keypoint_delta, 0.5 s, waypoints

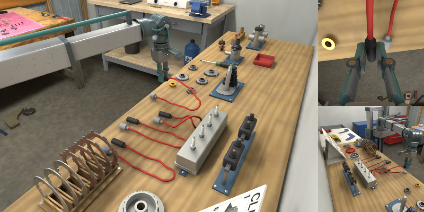R 21 482 894, 7 100 -1, -64 3 -77, 15. Base. Camera 1438, 0 58 82, 100 0 0

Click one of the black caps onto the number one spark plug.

R432462498588457416610456437 B500500500
